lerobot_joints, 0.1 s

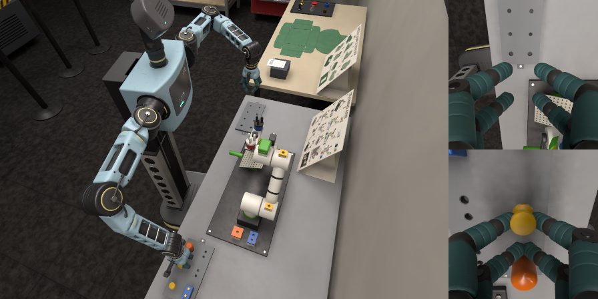R joints 62 96 -125 98 -99 28 15, 197 -527 790, 0 0 -100, -99 16 0, 11, tips 18 -14 130, 19 14 131, -19 6 130, -19 -5 130. L joints 84 88 -96 130 -98 81 33, 350 329 1014, 0 1 -100, 99 -16 0, 21, tips 18 19 131, 19 -18 131, -19 -18 131, -19 18 131. Torso joints 805. Base. Camera 486 -736 1896, -17 58 -80, 98 21 -6
{"right_j1.pos": 62.2, "right_j2.pos": 96.2, "right_j3.pos": -125.0, "right_j4.pos": 97.6, "right_j5.pos": -98.6, "right_j6.pos": 27.8, "right_j7.pos": 14.9, "right_grip.pos": 10, "right_thumb_x.pos": 18.5, "right_thumb_y.pos": -13.7, "right_thumb_z.pos": 130.2, "right_index_x.pos": 18.6, "right_index_y.pos": 13.8, "right_index_z.pos": 130.6, "right_middle_x.pos": -18.6, "right_middle_y.pos": 6.1, "right_middle_z.pos": 130.1, "right_ring_x.pos": -18.6, "right_ring_y.pos": -5.3, "right_ring_z.pos": 130.1, "left_j1.pos": 83.9, "left_j2.pos": 88.2, "left_j3.pos": -95.8, "left_j4.pos": 129.8, "left_j5.pos": -98.2, "left_j6.pos": 80.9, "left_j7.pos": 32.8, "left_grip.pos": 19, "left_thumb_x.pos": 18.2, "left_thumb_y.pos": 18.5, "left_thumb_z.pos": 131.0, "left_index_x.pos": 18.6, "left_index_y.pos": -18.4, "left_index_z.pos": 130.8, "left_middle_x.pos": -18.6, "left_middle_y.pos": -18.3, "left_middle_z.pos": 130.9, "left_ring_x.pos": -18.6, "left_ring_y.pos": 18.3, "left_ring_z.pos": 131.0, "t1.pos": 804.9, "forward.pos": 0.0, "left.pos": 0.0, "turn_left.pos": 0.0}

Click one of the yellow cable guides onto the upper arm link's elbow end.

{"right_j1.pos": 63.9, "right_j2.pos": 106.2, "right_j3.pos": -117.4, "right_j4.pos": 106.7, "right_j5.pos": -100.3, "right_j6.pos": 37.9, "right_j7.pos": 13.0, "right_grip.pos": 0, "right_thumb_x.pos": 18.5, "right_thumb_y.pos": -5.8, "right_thumb_z.pos": 127.3, "right_index_x.pos": 18.6, "right_index_y.pos": 1.5, "right_index_z.pos": 125.3, "right_middle_x.pos": -18.6, "right_middle_y.pos": -5.1, "right_middle_z.pos": 124.6, "right_ring_x.pos": -18.6, "right_ring_y.pos": 5.4, "right_ring_z.pos": 124.6, "left_j1.pos": 83.9, "left_j2.pos": 88.3, "left_j3.pos": -95.8, "left_j4.pos": 129.8, "left_j5.pos": -98.2, "left_j6.pos": 80.9, "left_j7.pos": 32.7, "left_grip.pos": 18, "left_thumb_x.pos": 18.2, "left_thumb_y.pos": 18.5, "left_thumb_z.pos": 131.1, "left_index_x.pos": 18.6, "left_index_y.pos": -18.8, "left_index_z.pos": 130.8, "left_middle_x.pos": -18.6, "left_middle_y.pos": -17.9, "left_middle_z.pos": 130.9, "left_ring_x.pos": -18.6, "left_ring_y.pos": 17.6, "left_ring_z.pos": 131.3, "t1.pos": 804.9, "forward.pos": 0.0, "left.pos": 0.0, "turn_left.pos": 0.0}
